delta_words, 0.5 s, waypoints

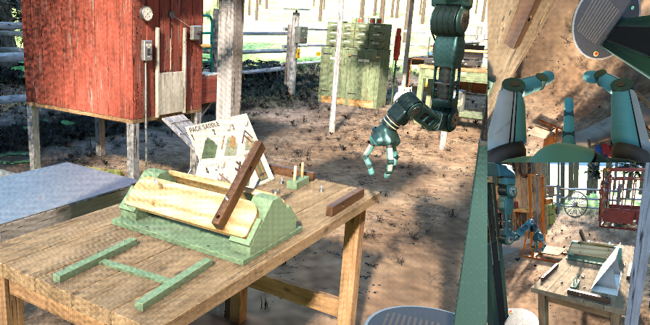R 487 486 1864, 1 100 -6, 93 -3 -38, 55, tips 0 -36 153, 31 18 153, -31 18 152. Base. Camera 641, 1 25 97, 100 -4 0

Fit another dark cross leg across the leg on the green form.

R right 1 near 1 tipaway 0 open 1t500500500i500500499m499500500 B520499429
